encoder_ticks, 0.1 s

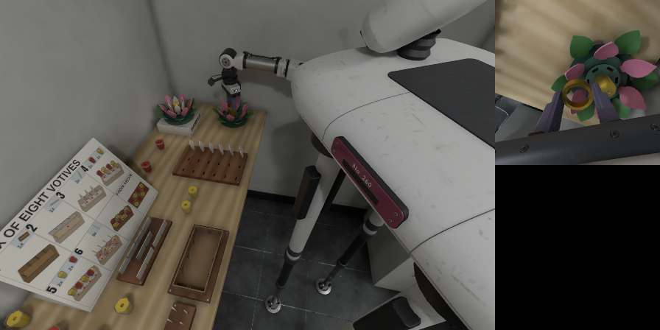R joints 21 95 -88 79 95 -94 -41, 805 190 124, 0 -1 -100, 99 17 0, 42. Torso joints 658. Base. Camera -153 407 768, 65 -20 -74, -30 -95 0
2288,3134,1050,2952,3124,982,1580,42,658,0,0,2048

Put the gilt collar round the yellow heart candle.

2252,3131,1036,2824,3111,989,1487,37,656,0,0,2048
